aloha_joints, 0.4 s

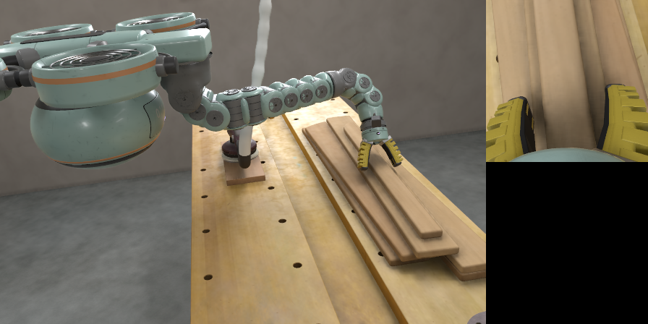R joints -2 31 -13 -1 -32 -34 -73, 735 31 78, 7 -56 -82, -99 -10 -1, 65. Torso joints 599. Camera 481 -1178 644, -9 91 -40, 99 5 -11
[-0.027, 0.541, -0.222, -0.009, -0.553, -0.592, -1.266, 0.74, 0.599]

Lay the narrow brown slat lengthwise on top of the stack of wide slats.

[-0.009, 0.594, -0.239, -0.017, -0.491, -0.625, -1.310, 1.00, 0.599]
